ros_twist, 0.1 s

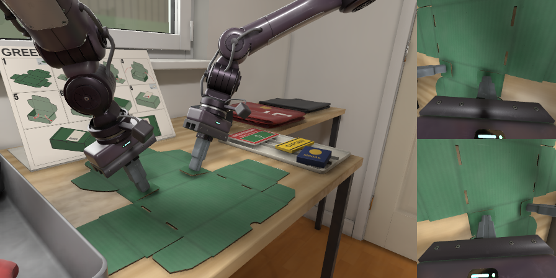R 511 -78 22, 0 41 -91, 0 91 41, 0. L 511 67 21, -1 -40 -91, 0 91 -40, 0. Base. Camera 78 354 276, 64 -70 -30, -73 -68 4

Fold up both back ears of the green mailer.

right_twist: {linear: {x: -0.004, y: 0.001, z: 0.013}, angular: {x: -0.07, y: -0.01, z: -0.04}}
right_gripper: {position: 0.000}
left_twist: {linear: {x: -0.003, y: -0.002, z: 0.009}, angular: {x: 0.04, y: 0.02, z: 0.04}}
left_gripper: {position: 0.000}
cmd_vel: {linear: {x: 0.000, y: 0.000}, angular: {z: 0.00}}
